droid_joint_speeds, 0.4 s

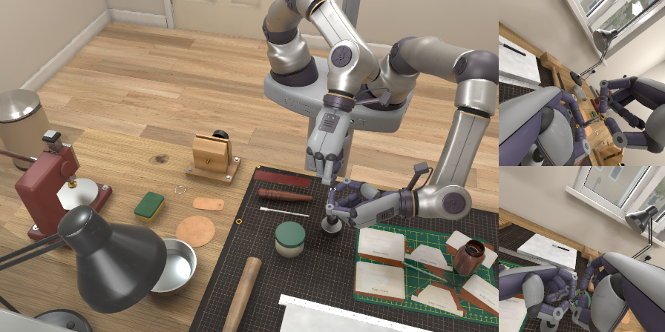R joints -45 58 63 -54 50 78, 620 180 183, 9 13 -99, 99 -9 7, 0, tips 18 38 113, 24 62 115, 6 32 80, -11 28 70. L joints 21 49 87 -108 -67 135, 616 176 144, -26 -96 -9, -96 24 17, 0, tips 17 -40 113, 24 -61 115, 5 -32 79, -11 -28 71. Camera 1287 339 900, -62 -33 -71, -45 89 -2

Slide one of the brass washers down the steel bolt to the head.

[0.01, -0.01, 0.03, -0.02, -0.02, 0.02, 1.00, 0.000, 0.000, 0.000, 0.000, 0.000, 0.000, 0.000, 0.000, 0.000, 0.000, 0.000, 0.000, 0.00, 0.00, 0.00, 0.00, 0.00, 0.00, 1.00, 0.000, 0.000, 0.000, 0.000, 0.000, 0.000, 0.000, 0.000, 0.000, 0.000, 0.000, 0.000]
